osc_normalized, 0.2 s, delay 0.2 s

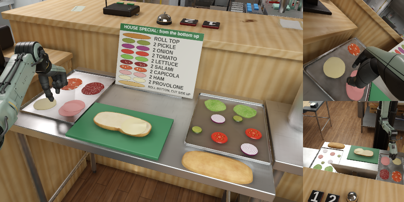R 507 255 71, 0 -1 -100, 92 40 0, 22, tips 19 27 149, 20 85 150, 8 53 90, -14 48 80. Base. Camera -44 -516 609, 73 40 -54, 50 -86 4

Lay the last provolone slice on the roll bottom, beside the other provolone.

[0.000, 0.038, -0.007, 0.000, 0.000, 0.000, 0.61, 0.000, 0.000, 0.000, 0.000, 0.000, 0.000, 0.000, 0.000, 0.000, 0.000, 0.000, 0.000, 0.000, 0.000, 0.000]
